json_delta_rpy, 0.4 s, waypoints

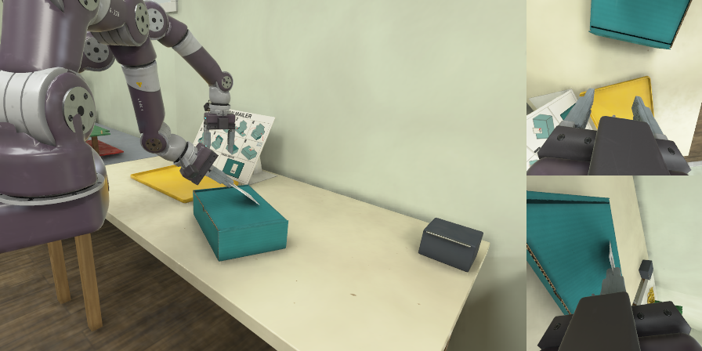R 469 17 152, 79 -19 -58, 57 -13 81, 0. L 565 234 183, -1 1 -100, -98 22 1, 70. Base. Camera 36 -696 451, 58 75 -32, 80 -60 5

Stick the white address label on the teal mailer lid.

{"right": {"position": {"x": -13.1, "y": 3.7, "z": -37.2}, "rotation": {"roll": 0.2, "pitch": 0.0, "yaw": 0.3}}, "left": {"position": {"x": -0.6, "y": -0.1, "z": -0.4}}, "base": {"forward": 0.0, "left": -0.1, "turn_left": 0.0}}
